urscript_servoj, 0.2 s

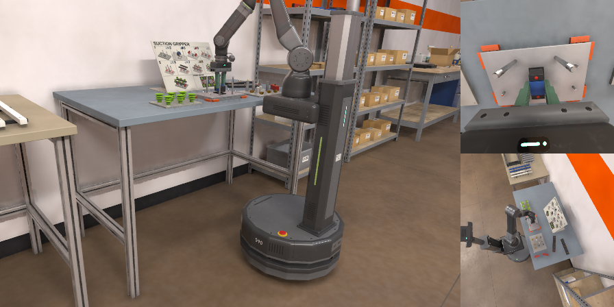R joints -40 35 107 0 37 41, 399 200 911, 0 0 -100, 1 100 0, 27. Torso joints 490. Base. Camera -880 1415 1153, 66 -68 -33, -70 -71 5
servoj([-0.6981, 0.6139, 1.8719, 0.0013, 0.6520, 0.7115])
rq_move(192)
set_torso([0.490])
set_base([0.000, 0.000, 0.0000])

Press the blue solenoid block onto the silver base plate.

servoj([-0.6967, 0.6154, 1.8704, 0.0013, 0.6521, 0.7100])
rq_move(254)
set_base([0.000, 0.000, -0.0003])
